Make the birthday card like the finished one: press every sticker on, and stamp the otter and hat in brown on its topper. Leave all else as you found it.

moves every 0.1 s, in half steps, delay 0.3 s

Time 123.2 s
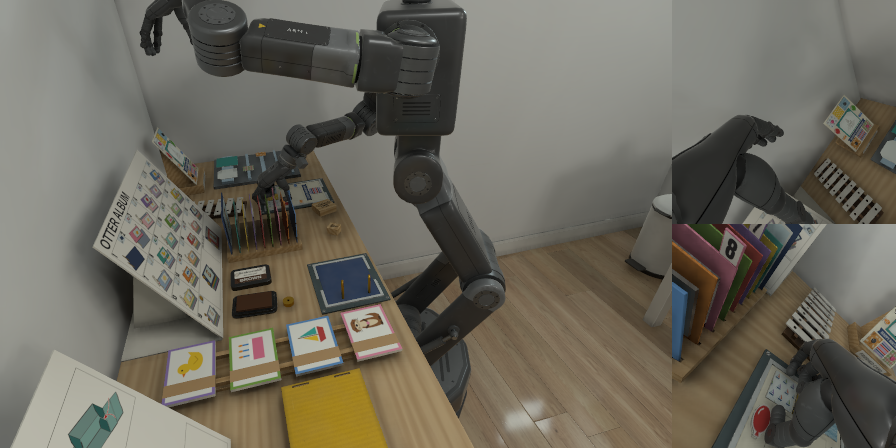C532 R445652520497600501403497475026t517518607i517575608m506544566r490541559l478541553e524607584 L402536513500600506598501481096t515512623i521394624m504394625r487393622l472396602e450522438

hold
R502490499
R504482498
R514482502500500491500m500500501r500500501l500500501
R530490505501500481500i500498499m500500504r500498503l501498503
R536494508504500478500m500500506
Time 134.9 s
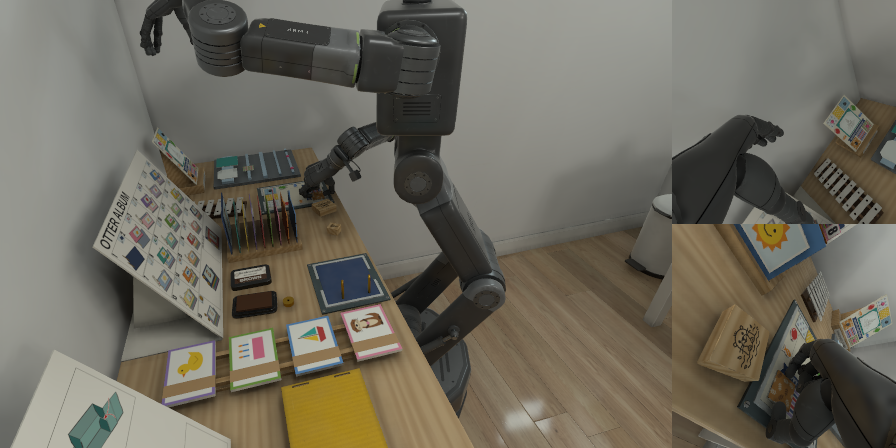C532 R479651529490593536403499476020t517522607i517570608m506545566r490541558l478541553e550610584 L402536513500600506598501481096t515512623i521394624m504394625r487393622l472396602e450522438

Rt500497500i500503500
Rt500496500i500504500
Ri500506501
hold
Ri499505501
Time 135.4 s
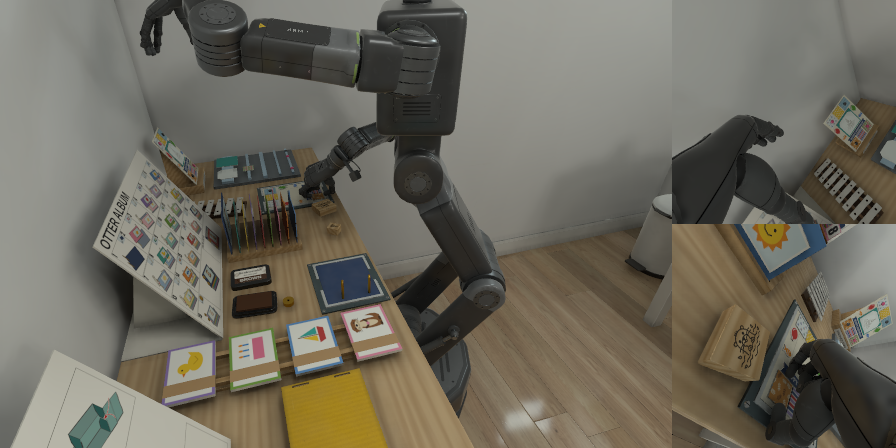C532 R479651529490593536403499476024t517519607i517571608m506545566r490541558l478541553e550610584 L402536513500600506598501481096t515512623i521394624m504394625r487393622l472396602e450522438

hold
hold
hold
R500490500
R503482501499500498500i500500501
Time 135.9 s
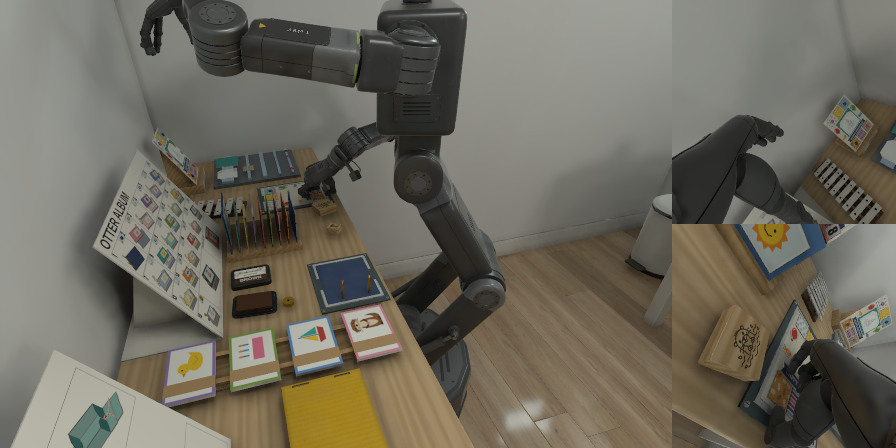C532 R479651529490593536403499476029t517517607i516577608m506545566r490541558l478541553e550610584 L402536513500600506598502481096t515512623i521394624m504394625r487393622l472396602e450522438

R514484502493502490500i500499500m500500502r500500502l500499501e498494513
R528492506485504481500t499501499m500499505r500499504
R534496509483506475500i500499499m500500505r500499504l500499502
R534500509483504475500i500499499m500499505r500499505
R523506506490502485500m500500504l500500502
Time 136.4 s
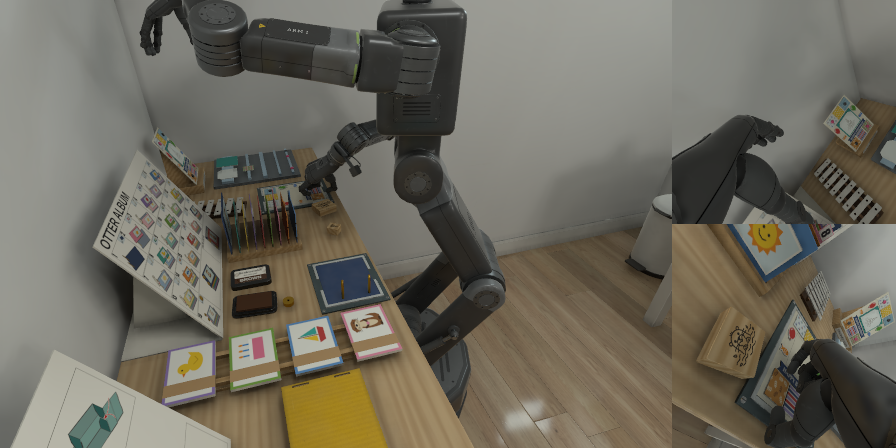C532 R482649530497595532403504477028t517517607i516577608m506544568r490541560l478540554e550609586 L402536513500600506598501481096t515512623i521394624m504394625r487393622l472396602e450522438

R510512502495502494500
R504514498r500500502l500500502
R501512497m500500501
Rl500500502
R504508498l501499502
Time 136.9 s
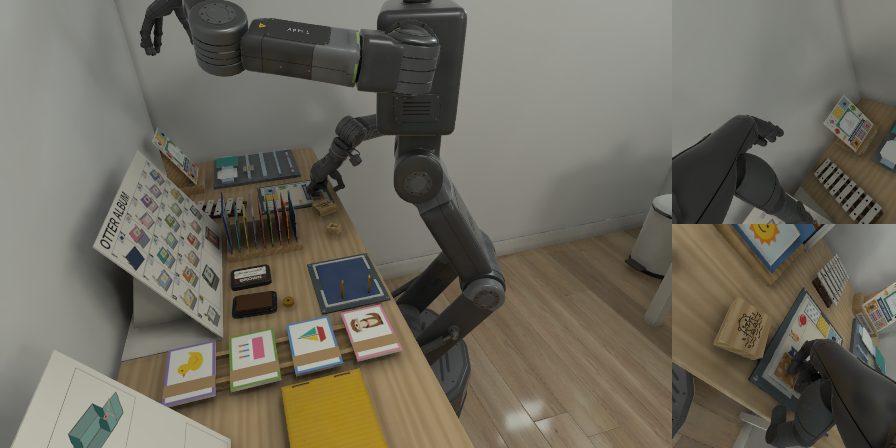C532 R487651531508597523403513479027t516518606i516575607m506544574r490540565l478540557e552607589 L402536513500600506598501481096t515512623i521394624m504394625r487393622l472396602e450522438

Ri499502502
hold
Ri499502503
R501498502
R494482505i499503503
R474468520
R449460536498500501500i500501500
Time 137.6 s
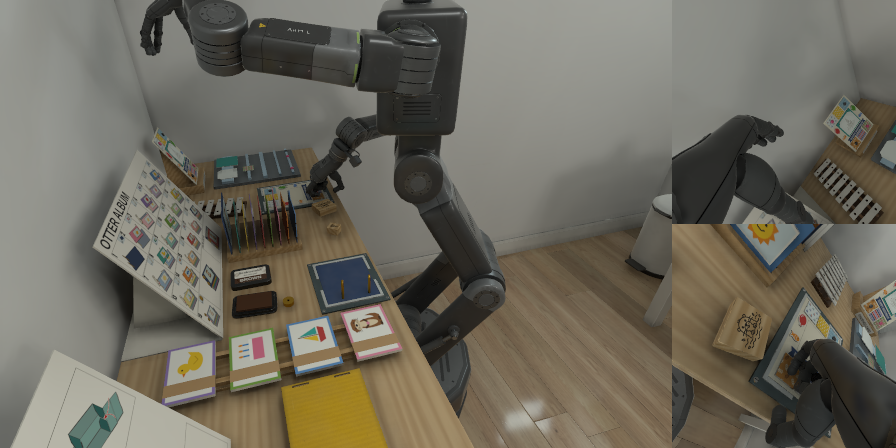C532 R486651531507597523403512479026t516518606i516574606m506544574r490540566l479539559e553607589 L402536513500600506598502481096t515512623i521394624m504394625r487393622l472396602e450522438

R426466552495500503500i500499499
R411478562493500504500
R405488568490500503500
R404492571490500503500e459466542
R405496570489500506500e461466538
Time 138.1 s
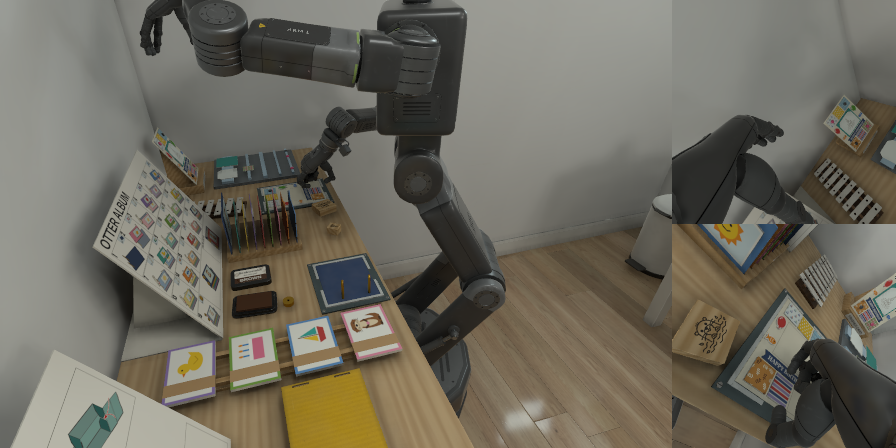C532 R475644539507598521403512478027t516518606i516576608m506544574r490540566l479539559e545604595 L402536513500600506598502481096t515512623i521394624m504394625r487393622l472396602e450522438

R404496571489500506500e462470531
R405498568489500506500
R403496569489500506500
R405498570489500506500
R405496570489500506500
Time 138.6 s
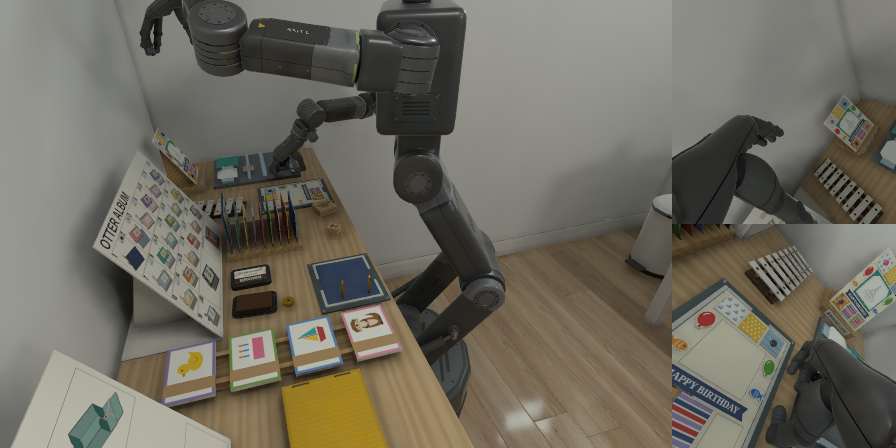C532 R450643556505599512403507477027t516518606i516576608m506544574r490540566l479539559e534596603 L402536513500600505598501481096t515512623i521394624m504394625r487393622l472396602e450522438

R406496567491500505500
R411496562493500504500
R424496553495500503500
R441496542496500502500
R462496527497500504500
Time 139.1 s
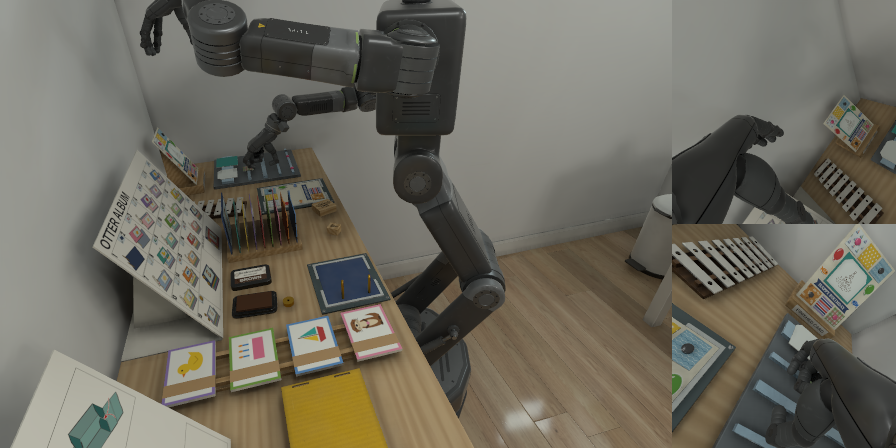C532 R426643574501600503403502477027t516518606i516576608m506544574r490540566l479539559e521592603 L402536513500600505598501481096t515512623i521394624m504394625r487393622l472396602e450522438

R485498510499500503500
hold
hold
hold
hold
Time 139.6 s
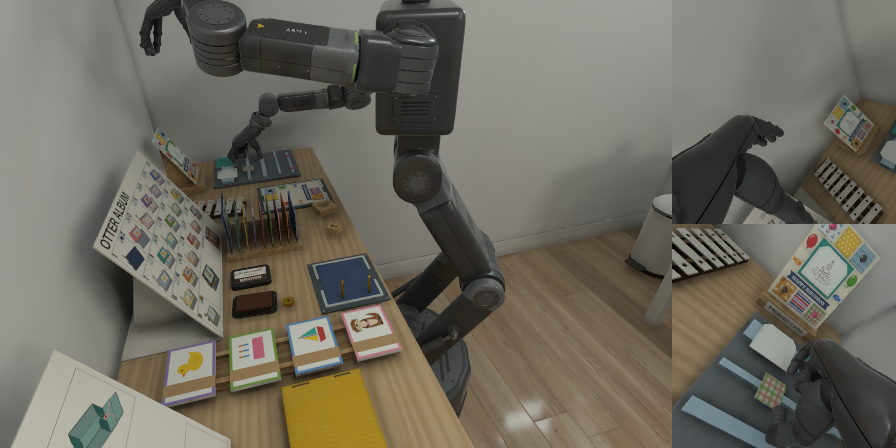C532 R414643582500600500403500476027t516518606i516576608m506544574r490540566l479539559e514590602 L402536513500600505598501481096t515512623i521394624m504394625r487393622l472396602e450522438

hold
R502510495
R503522489
R503524489
R503518492
R503510496
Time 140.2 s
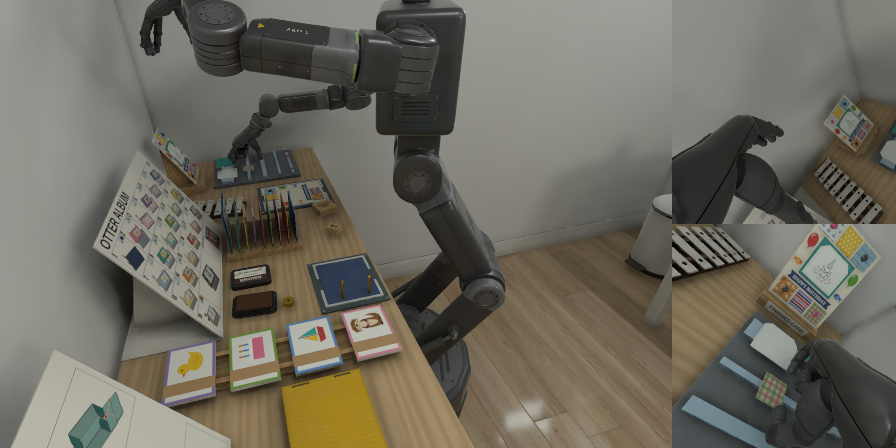C532 R415646581500600500403500477027t516518606i516576608m506544574r490540566l479539559e515591601 L402536513500600505598501481096t515512623i521394624m504394625r487393622l472396602e450522438

hold
R502498499
R502498499
hold
hold
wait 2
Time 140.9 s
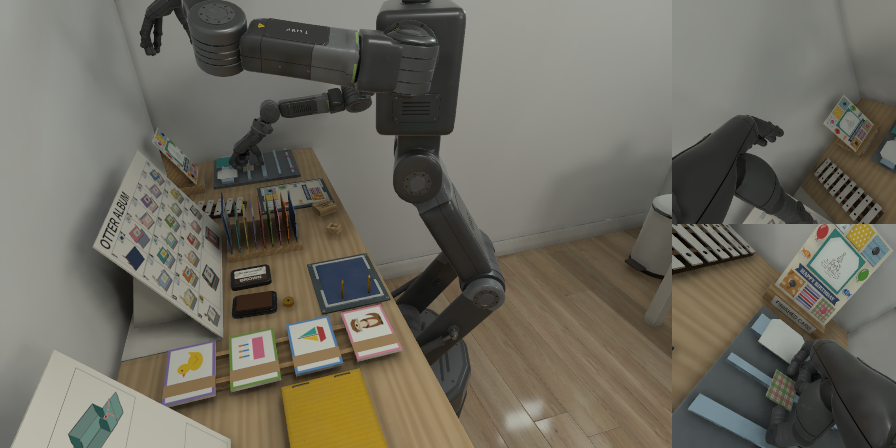C532 R415649580500600500403500477027t516518606i516576608m506544574r490540566l479539559e515592600 L402536513500600505598501481096t515512623i521394624m504394625r487393622l472396602e450522438

R503496496
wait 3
Rt501505500i501494499
Rt501510500i501489499
Rt500501500i500498499m500500499r500500499
Rt500497500i500500501m500499500
Rt500498499i501498499m500500499
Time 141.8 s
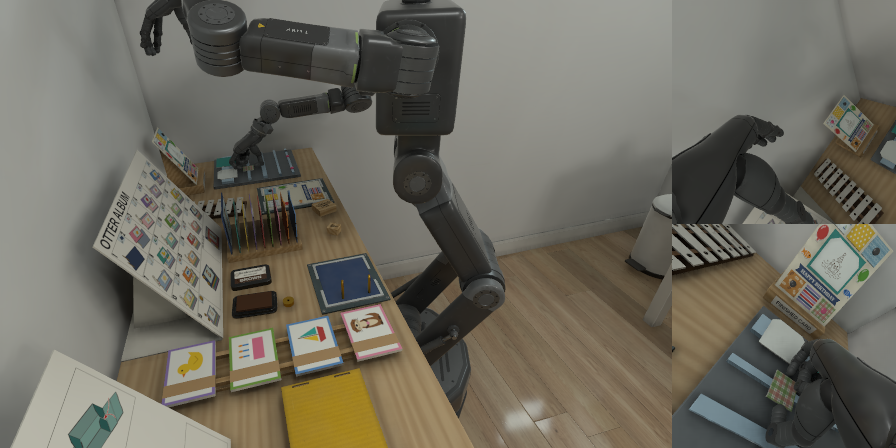C532 R415648580500600500403500477020t516522606i517571608m506544574r490540566l479539559e515592600 L402536513500600505598501481096t515512623i521394624m504394625r487393622l472396602e450522438

Rt500501500i501496499m500500497r500500497l500500498
Rt500502500m500500497
Rt500503500i500496499m500500497r500500497l501500497
Rm500500497r500500497
Rt500503499i500496499m500500497r500500497l501501498
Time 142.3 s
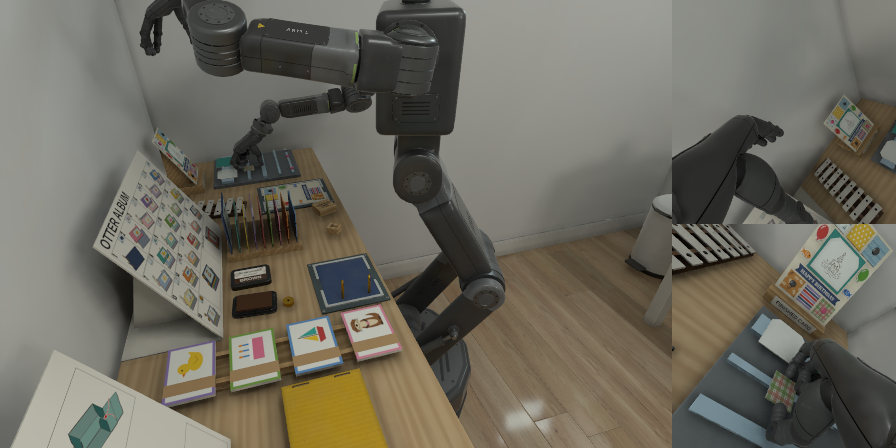C532 R415648580500600500403500477021t516521607i517569607m506544572r490540564l479539558e515592600 L402536513500600505598501481096t515512623i521394624m504394625r487393622l472396602e450522438

R503492496m500500497l500500498
R506482495m500500497r500501498l500501498
R521474489
R543474478
R566480463m500501499r499501499l500501499
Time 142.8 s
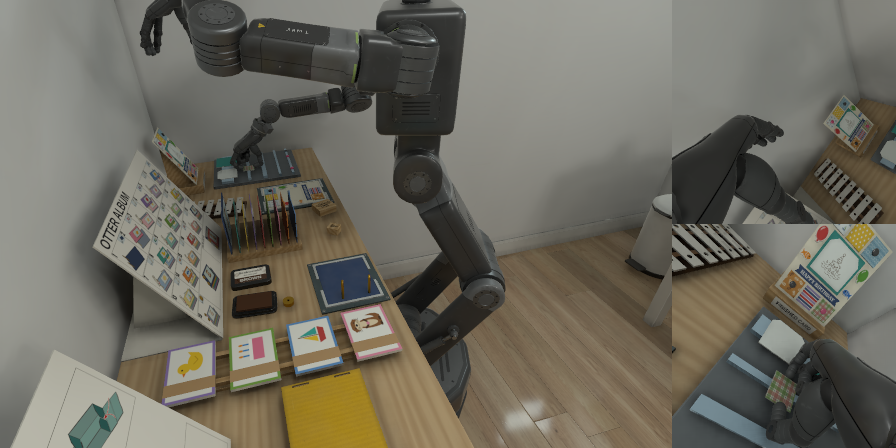C532 R415647580500600500403500477020t517522607i517570608m506544567r491540560l479540554e515592600 L402536513500600505598501481096t515512623i521394624m504394625r487393622l472396602e450522438

R586488453
R597494447
R600496446
R598496446
R601498447
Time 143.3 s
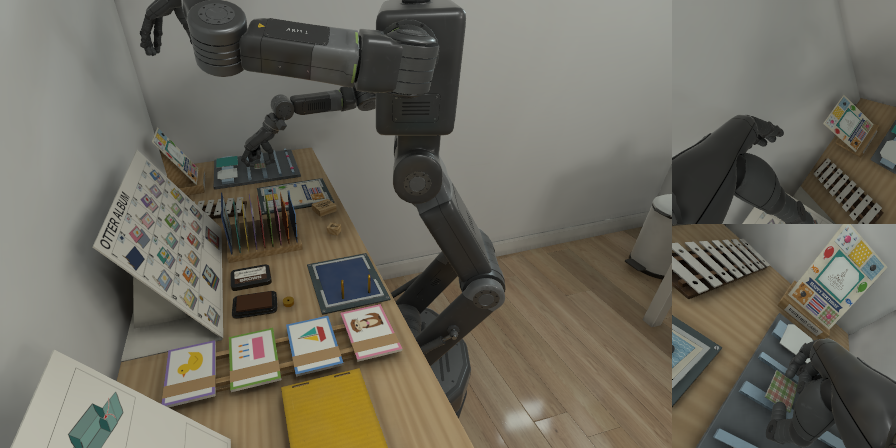C532 R432643571499600500403500477021t517522607i517570608m506545565r490541559l479541553e529593605 L402536513500600505598501481096t515512623i521394624m504394625r487393622l472396602e450522438

R598500446500498500500
R598500446
R597502447
R590504453
R575510458
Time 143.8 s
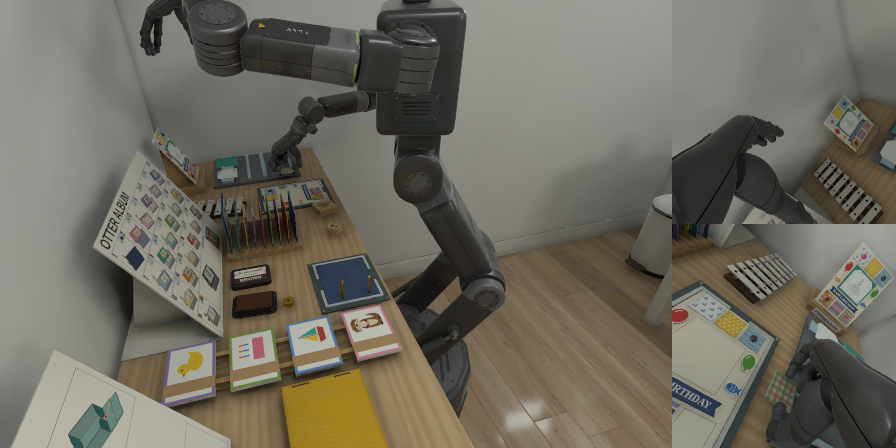C532 R457643558499600500403499476021t517522607i517570608m506545565r490541559l479541553e547593607 L402536513500600505598501481096t515512623i521394624m504394625r487393622l472396602e450522438

R556514469
R535514480
R515508490
R504502495
hold
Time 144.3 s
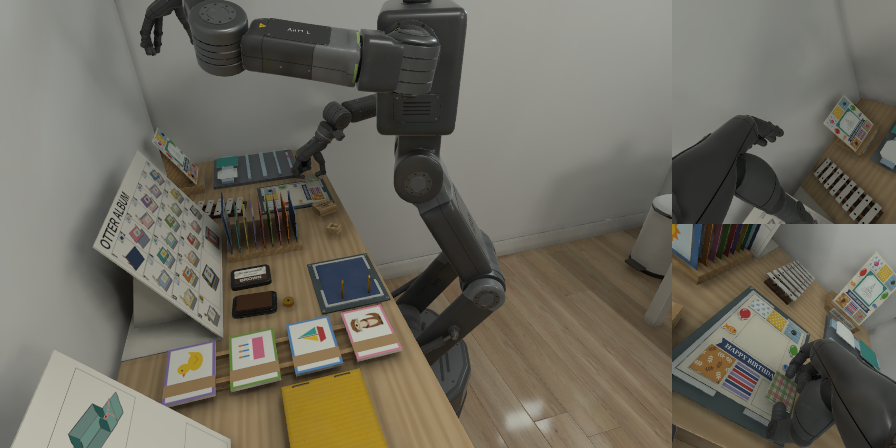C532 R474646550499600500403499476021t517522607i517570608m506545565r490541559l479541553e559594605 L402536513500600506598501481096t515512623i521394624m504394625r487393622l472396602e450522438

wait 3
R499498498
hold
hold
R502500499
hold
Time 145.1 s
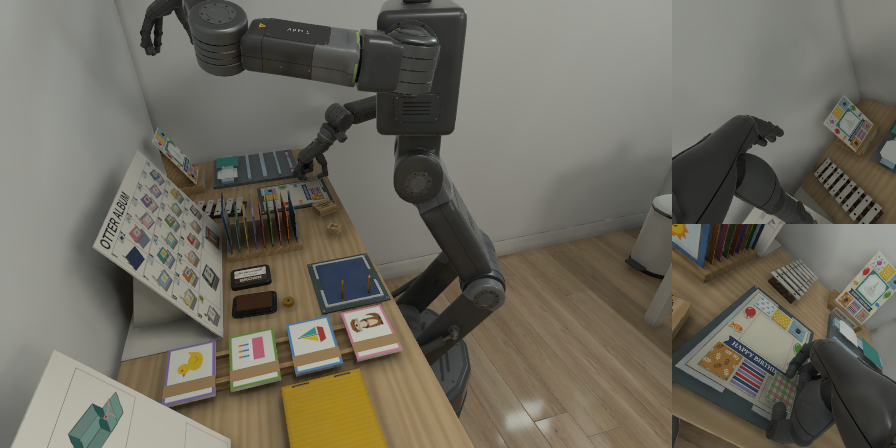C532 R474647549499600500403499476021t517522607i517570608m506545565r490541559l479541553e559594605 L402536513500600505598501481096t515512623i521394624m504394625r487393622l472396602e450522438

hold
R501508497513498502500
R502520495525498505500
R502522495521500505500
R503516496
R502510499503500501500t499503498i501495499r500501499
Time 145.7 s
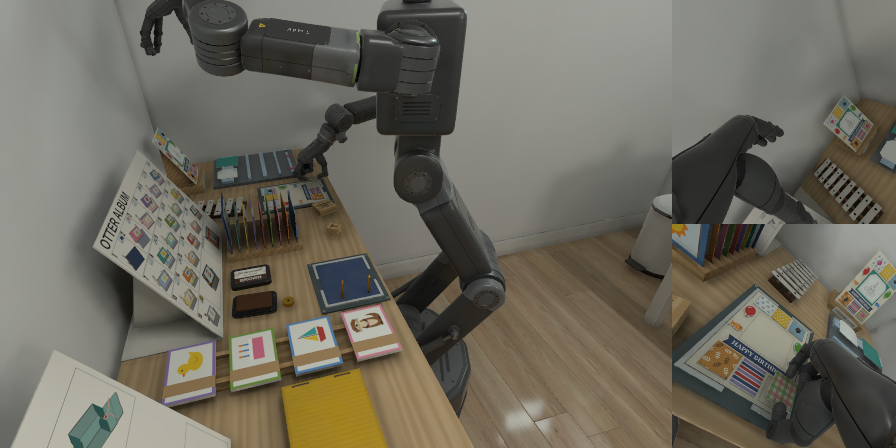C532 R474648550498600505403500475021t517522607i517570608m506545565r490541559l479541553e559597602 L402536513500600505598501481096t515512623i521394624m504394625r487393622l472396602e450522438

hold
hold
hold
R501500497
hold
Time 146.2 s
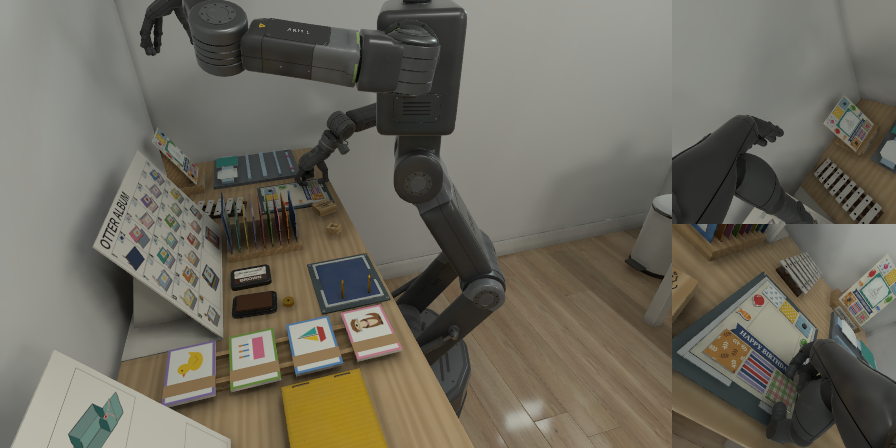C532 R474651550497599512403500475020t516522607i517570608m506545565r490542558l479541553e560598600 L402536513500600505598501481096t515512623i521394624m504394625r487393622l472396602e450522438

hold
Rt499501499i500497499
Rt500499500i500499500
Ri500501500
Rt500498500i500502500
Rt500497500i500504500
Rt500497500i500504500
Ri500506501
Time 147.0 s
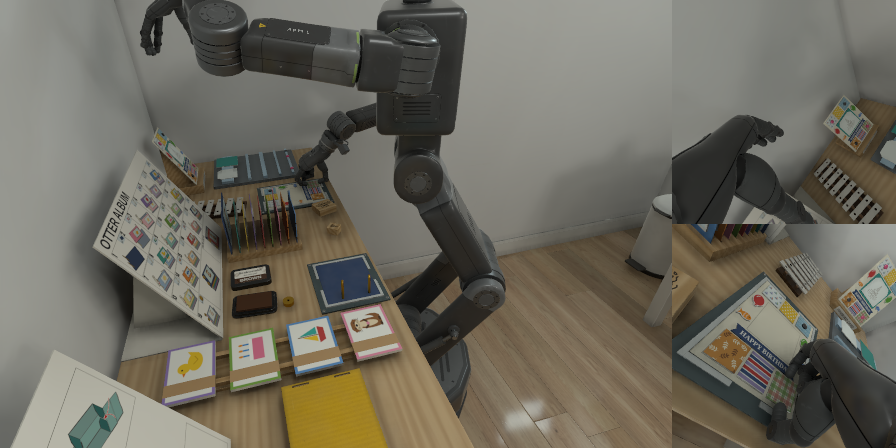C532 R474651549496599512403500475021t516521607i517570608m506545565r490542558l479541553e560598600 L402536513500600505598501481096t515512623i521394624m504394625r487393622l472396602e450522438

Ri499505501
Ri499505501
hold
hold
hold
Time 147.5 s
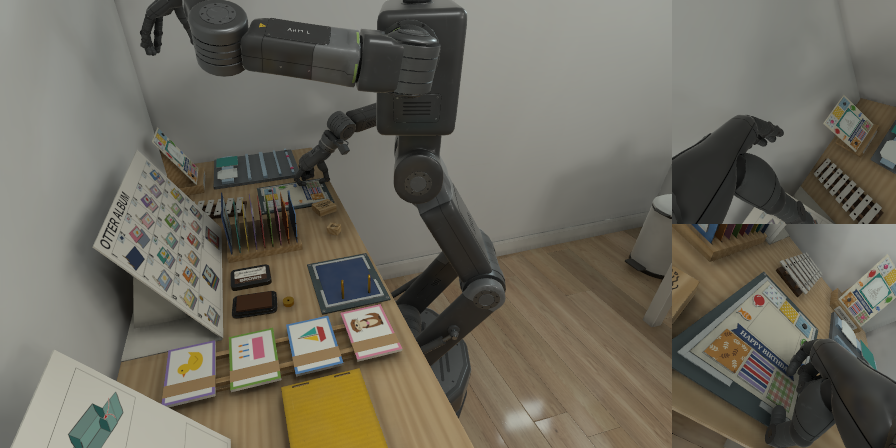C532 R474651549496599512403499475027t516518607i517575607m506545565r490542558l479541553e560598600 L402536513500600505598502481096t515512623i521394624m504394625r487393622l472396602e450522438

R500490500
R503482501499500498500i500501501
R513482502495500491500m500500501r500500501l500500501
R528492506491500482500i500499500m500499505r500498503l500500502
R534496509488502477500i500498499m500499507r500497504l500500503
R534498509488502477500r500498504l501498504
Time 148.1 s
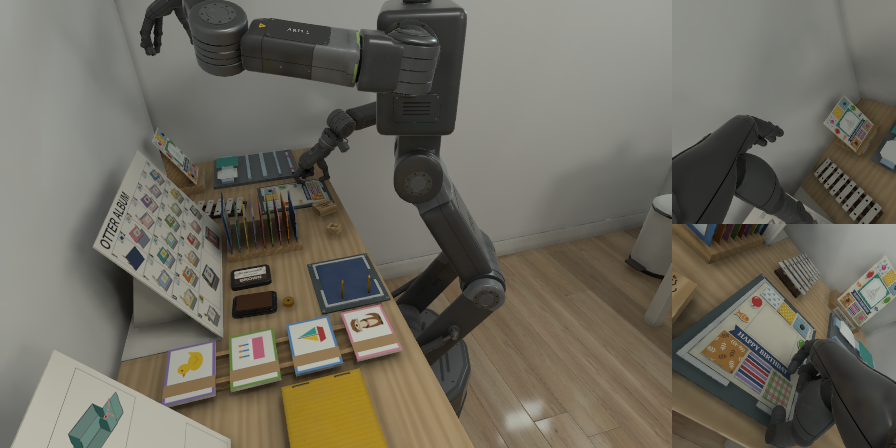C532 R475649550499599511403501475028t516518607i516578608m506545565r490542558l478541553e559597602 L402536513500600505598501481096t515512623i521394624m504394625r487393622l472396602e450522438

R523504506m500500504r500500502
R510512502499500494500r500500502l500499503
R504514498r500500502l500500502
R500512496m500500501
Rr500501501
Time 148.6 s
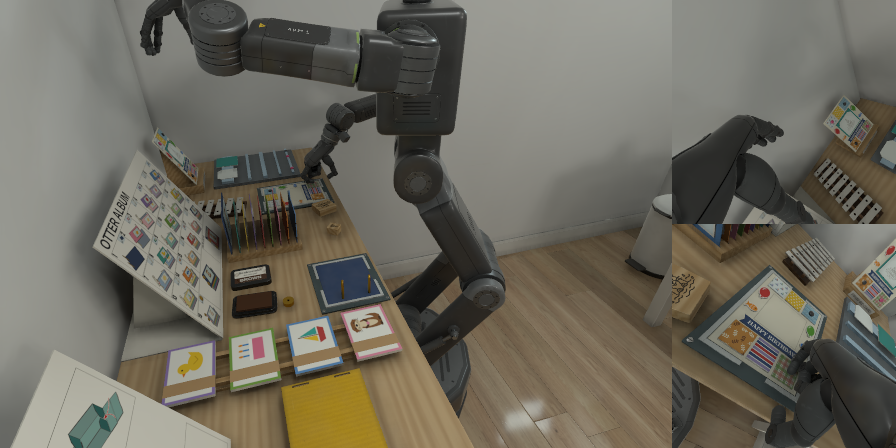C532 R482650552513599504404513476027t516518607i516576607m506543573r490539563l479539558e559593606 L402536513500600505598501481096t515512623i521394624m504394625r487393622l472396602e450522438

R504508498r500501501
Ri499502502
hold
Ri499503503
R504498498
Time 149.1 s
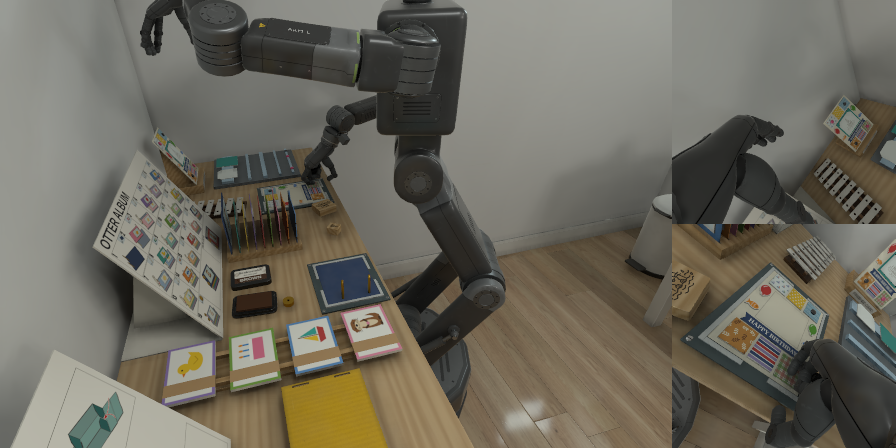C532 R481651551512599503404512476026t516518607i517574606m506543574r490540565l479539559e559593606 L402536513500600505598502481096t515512623i521394624m504394625r487393622l472396602e450522438

R504484498
R504478498i499503503
R501482497i500501501
Ri500499499
hold
hold
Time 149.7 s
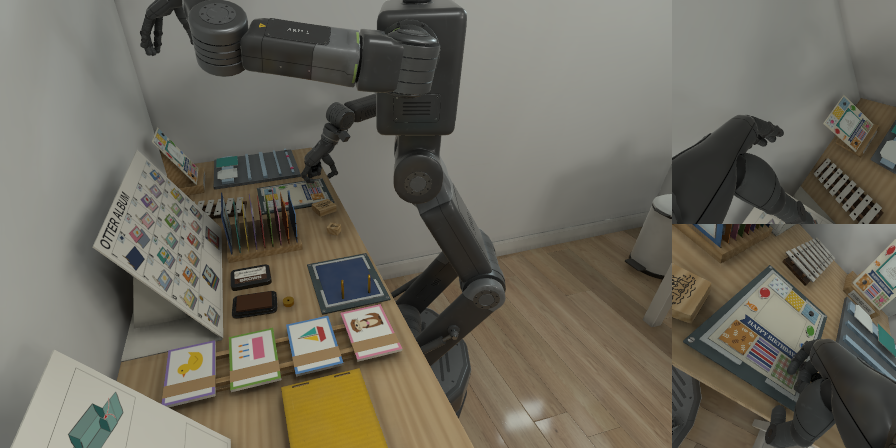C532 R482648552513599504404514476028t516518607i516577610m506543574r490540565l479539559e559592607 L402536513500600505598501481096t515512623i521394624m504394625r487393622l472396602e450522438

R497482504t500503500i500500499
R488468511498500501500t501509500i501495500
R467468531498500505500t501512500i501489500
R445482551499500507500i501488500
R430492568498502510500i501495500
R422496575498502513500t500496500i500499499
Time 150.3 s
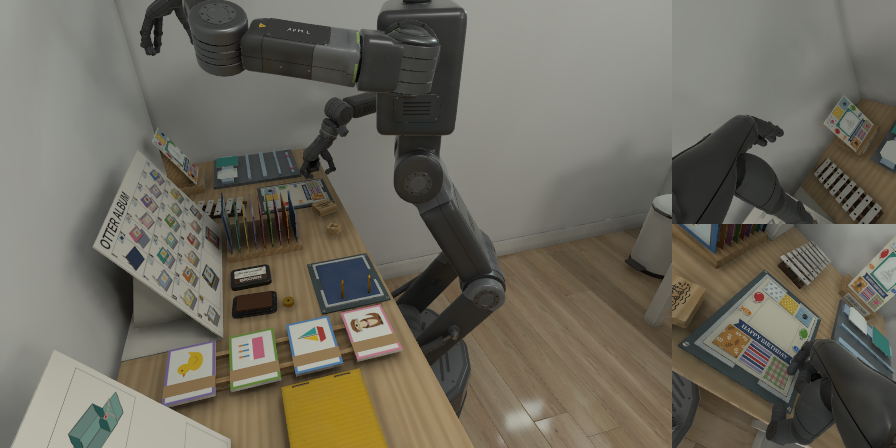C532 R479644554512599503404512475017t517525607i517571608m506543574r490540565l479539559e557590609 L402536513500600505598502481096t515512623i521394624m504394625r487393622l472396602e450522438

R425496573498502513500t500496499i501496498m500500498r500500498l500500499
R430496568498500513500t500498500i500498500m499500500r500500501l500500501
R444496556498500510500t500503500m500500501
R460496539m500500501
R479498520499502503500t500502499i500497499m500500499r500500499l501500499
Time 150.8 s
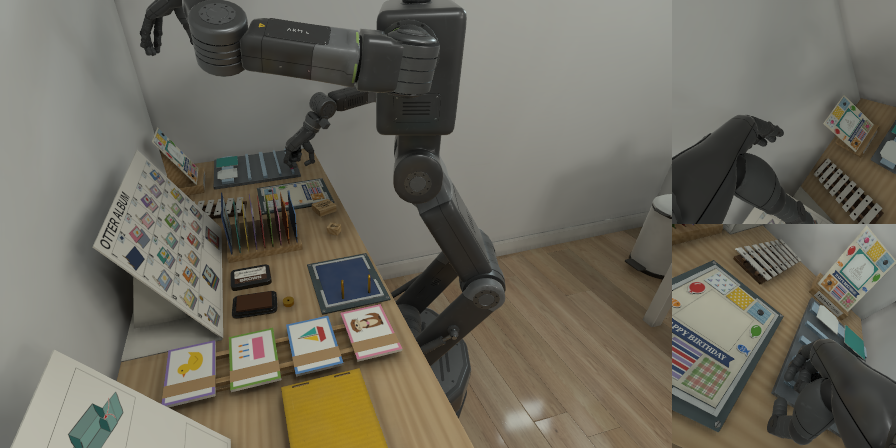C532 R460643572503600501403503476012t517526606i518563607m506543573r490540565l478539559e551584614 L402536513500600505598501481096t515512623i521394624m504394625r487393622l472396602e450522438

Rt500501500i500499500m500501500r499500500l501500500
Rt500501499i500498499r500500499l500500499
Rt500501500i500501500m500500501r500500501l500499500
hold
hold
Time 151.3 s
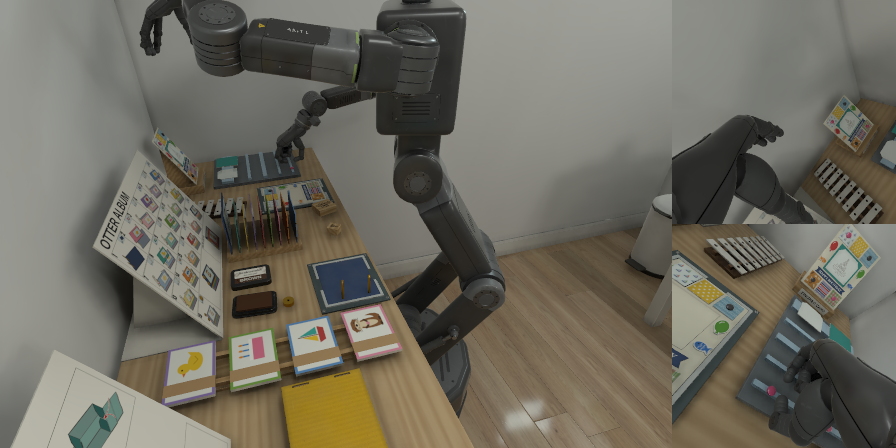C532 R454643578500600500403500477008t517530606i518562608m506544574r490540566l479539560e548583615 L402536513500600505598501481096t515512623i521394624m504394625r487393622l472396602e450522438

R503510492
R502522487
R503524489
R504518495
R504510498
R501504497
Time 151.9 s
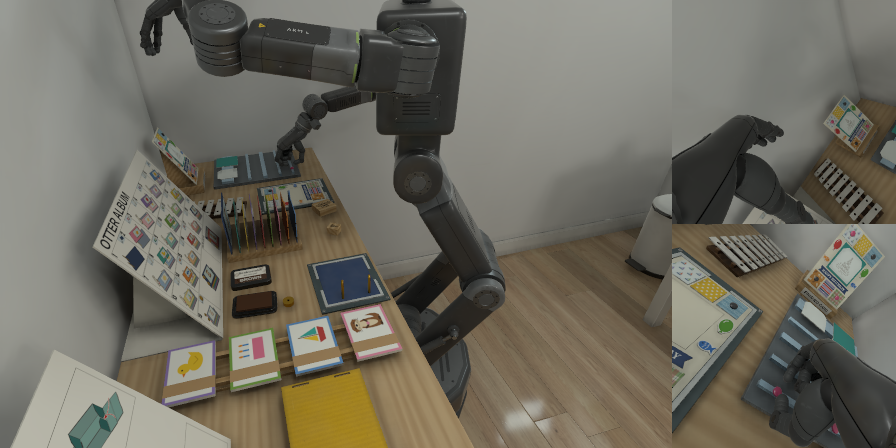C532 R454647576500600500403500477008t517531606i518563607m506543574r490540566l479539560e548586614 L402536513500600505598501481096t515512623i521394624m504394625r487393622l472396602e450522438

hold
R501498497
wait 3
Rt500502500i500498500
Rt500505500i500495500
hold
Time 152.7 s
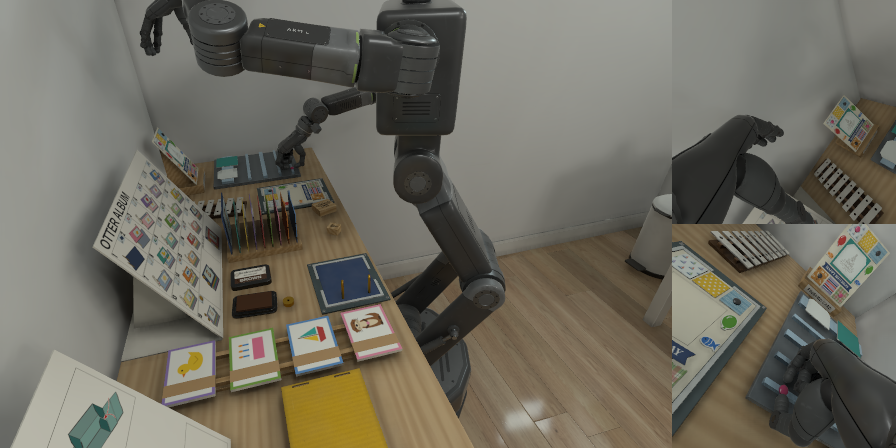C532 R454649576500600500403500477008t517531606i518563607m506543574r490540566l479539560e549587613 L402536513500600505598501481096t515512623i521394624m504394625r487393622l472396602e450522438

Ri500495500
Rt500499500i500495500
Rt500497500i500498500
Rt500500499i500498499m500500499r500500499l500501499
Rt501502499i501498498m500500497r500500497l501501498
Rm500500497l501500497
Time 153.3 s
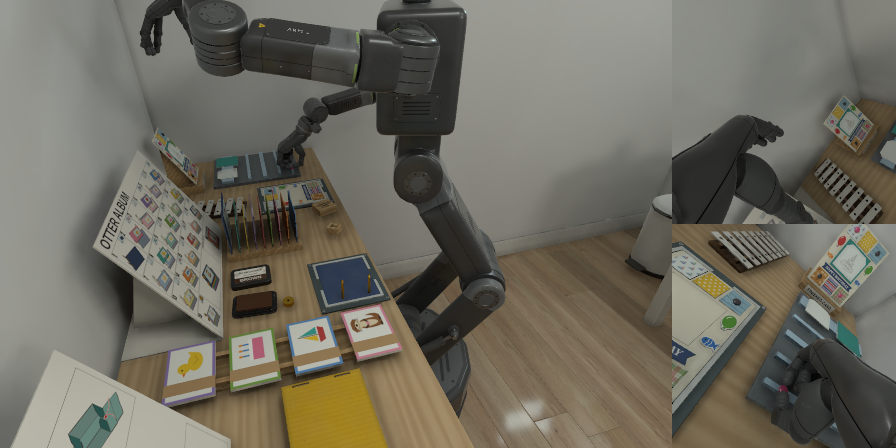C532 R454648576500600500403500477002t517533606i518557608m506543574r490540566l479539560e549587613 L402536513500600505598501481096t515512623i521394624m504394625r487393622l472396602e450522438

Rt501503499i501496499m500500497r500500497l501500497
R501496497m500500497r500500497
R502486495m500500497r500500497l500500498
R500476487t500504498i500497498m500500497r500500497l500501498
R494474463
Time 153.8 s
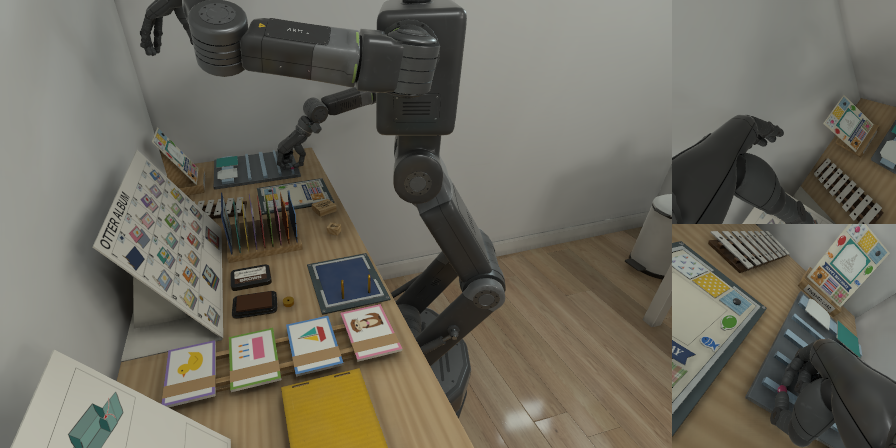C532 R454648576500600500403500477001t518534606i519557608m506543570r490540562l479539556e549586613 L402536513500600505598501481096t515512623i521394624m504394625r487393622l472396602e450522438

R489478436m500501498r500501498l500501499
R487486410
R484490396
R482494388500498500500i501496499m500500499r499501499l500500499
R481496386t500502499i501497499
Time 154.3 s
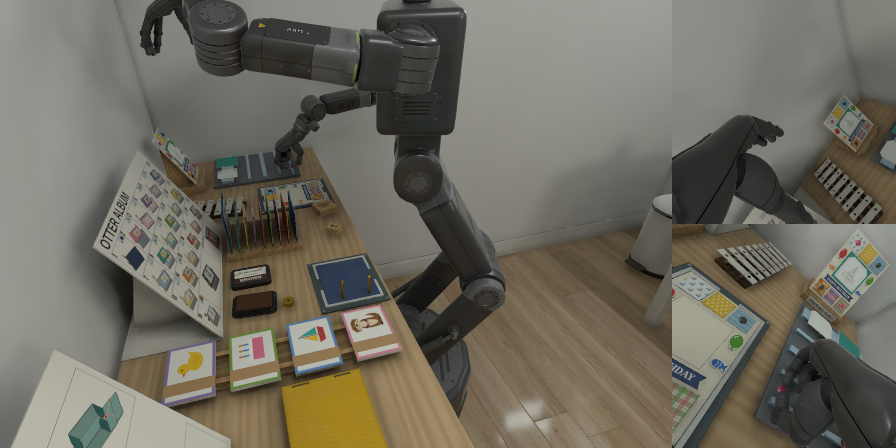C532 R453644565500600500403500477001t518534606i519557608m506544566r490540559l479540554e545592608 L402536513500600505598501481096t515512623i521394624m504394625r487393622l472396602e450522438

R483498385m500500501r500501500l500500501
R484498387m500500502r500500501
R485500393r500500502
R486504404
R489510422
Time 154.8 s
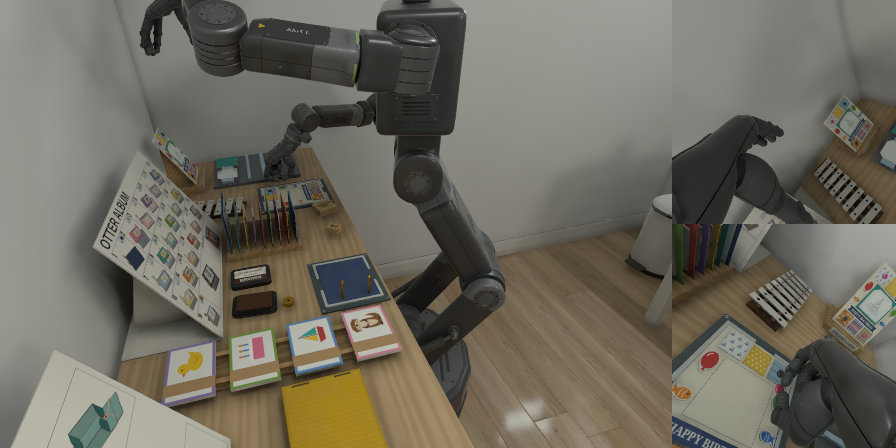C532 R448644537500600500403500476001t518534606i519557608m506544567r490541559l478541554e534606590 L402536513500600505598501481096t515512623i521394624m504394625r487393622l472396602e450522438

R492514446
R497510472
hold
hold
hold
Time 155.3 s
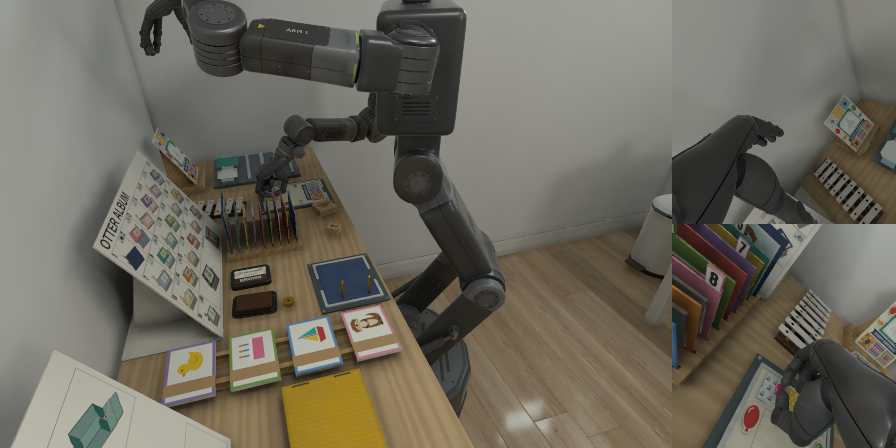C532 R445646520500600500403500476001t518534606i519557608m506544567r490541560l478541554e527611576 L402536513500600506598501481096t515512623i521394624m504394625r487393622l472396602e450522438

hold
hold
R503500501
Re497496506
hold
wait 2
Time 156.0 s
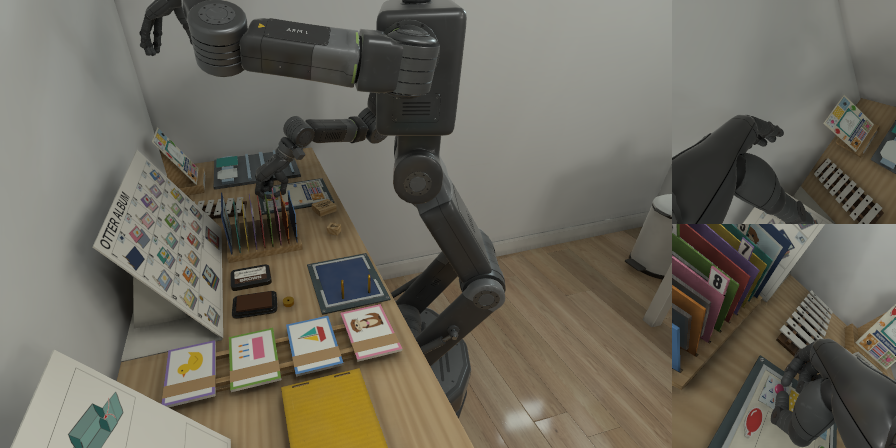C532 R445646520500600500403500476001t518534606i519557608m506544567r490541560l478541554e528611577 L402536513500600506598501481096t515512623i521394624m504394625r487393622l472396602e450522438

R497510504
R493522508
R495524507
R499518503
R502510499
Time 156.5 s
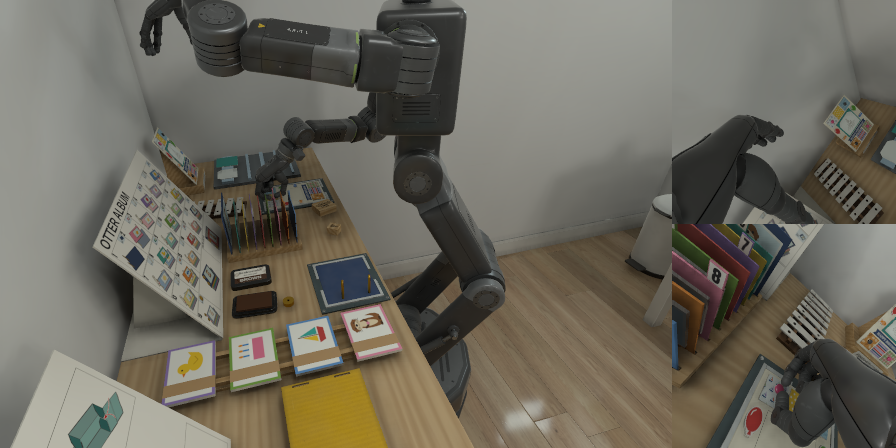C532 R444649521500600500403500476001t518534606i519557608m506544567r490541560l478541554e527611577 L402536513500600506598501481096t515512623i521394624m504394625r487393622l472396602e450522438

R502504499501498502500
hold
hold
Rt500502499i500498499
Rt500501500i500499500
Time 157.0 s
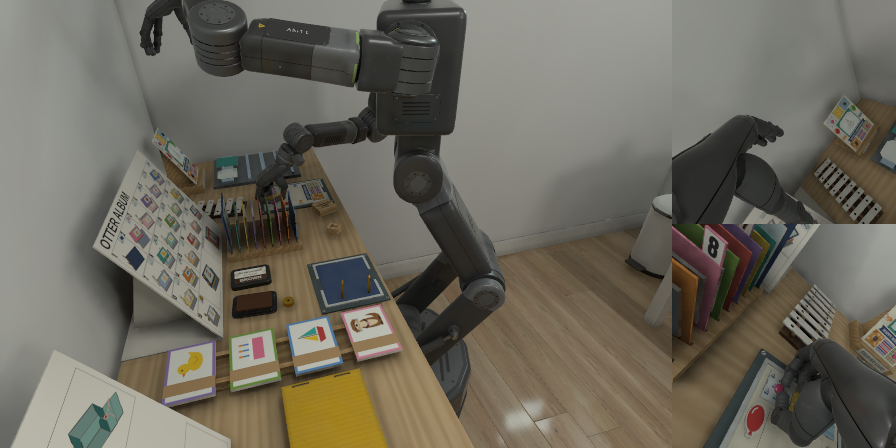C532 R444651521500600500403500475001t518534606i519556608m506544567r490541560l478541554e528611578 L402536513500600506598501481096t515512623i521394624m504394625r487393622l472396602e450522438

Rt500499500i500501500
Rt500498500i500502500
Rt500497500i500503500
Rt500497500i500503500
Rt500497500i500505500
Rt500499500
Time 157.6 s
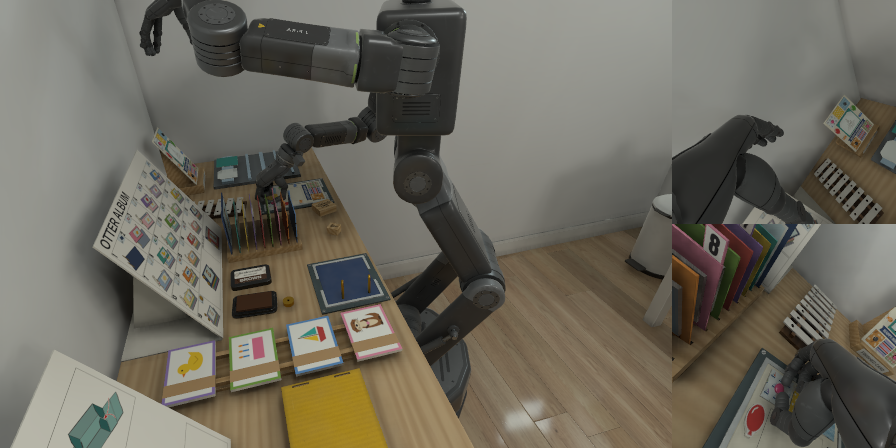C532 R444652521500600500403500475004t518532606i519558607m506544567r490541560l478541554e528611578 L402536513500600506598501481096t515512623i521394624m504394625r487393622l472396602e450522438

R501496497
R501486497
R504476498i499501500m500500501r500500501l500500501
R520480499m500499504r500500502l501499502
R536492499m500499505l501498503
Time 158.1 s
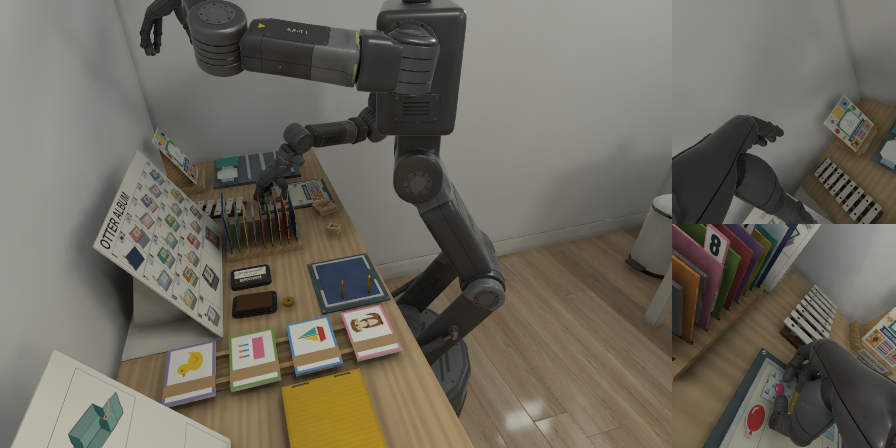C532 R444651521500600500403500475008t518530606i519562607m506544567r490541560l478541554e528611578 L402536513500600506598501481096t515512623i521394624m504394625r487393622l472396602e450522438

R533506499m500500505r500500502l501499503
R515514499r500500502l500500502
R504516498r500500502l500500502
R500512500m500500501r500500502
R502508499
